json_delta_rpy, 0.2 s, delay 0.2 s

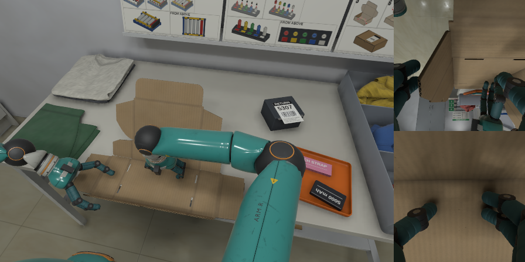R 485 -36 821, 21 -3 -98, 5 -100 4, 55, tips 0 -37 145, 12 35 147, -12 35 147. L 375 139 843, 5 -73 -68, 100 2 5, 95, tips 0 57 146, 12 -55 147, -12 -56 147. Base. Camera 125 -212 1477, 64 14 -76, 20 -98 -1

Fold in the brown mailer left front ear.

{"right": {"grip": 0.49}, "left": {"position": {"x": 28.5, "y": -4.6, "z": 5.2}, "rotation": {"roll": 0.3, "pitch": 0.4, "yaw": -0.1}}}
